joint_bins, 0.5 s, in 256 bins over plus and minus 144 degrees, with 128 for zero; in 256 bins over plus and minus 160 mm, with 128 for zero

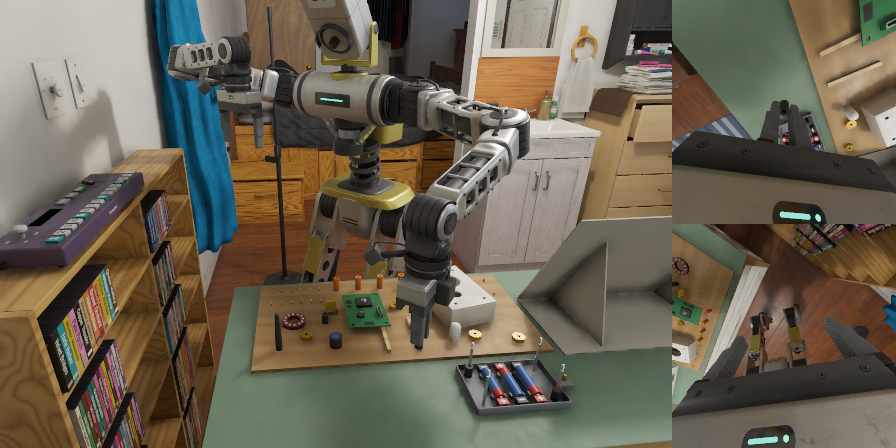R joints 110 41 -85 123 -67 96 -96, 320 -118 327, 0 0 -100, 0 -100 0, 110. L joints 85 65 -100 68 -86 76 -80, 474 485 116, 0 0 -100, -99 -12 0, 13. Torso joints 419. Base. Camera 1013 748 569, -71 -58 -40, -63 78 0

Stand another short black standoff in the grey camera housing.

128 128 128 128 128 128 128 255 129 131 126 115 133 129 118 20 127 128 128 128
